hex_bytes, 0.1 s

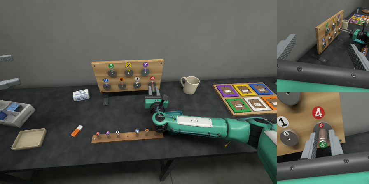R 80 503 503, -7 0 100, 100 6 7, 25. L -409 255 342, 78 17 61, 58 19 -79, 110. Camera 631, 0 73 69, 100 0 0

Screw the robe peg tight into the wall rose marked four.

8098048038007FE572C4F800800800800800800000
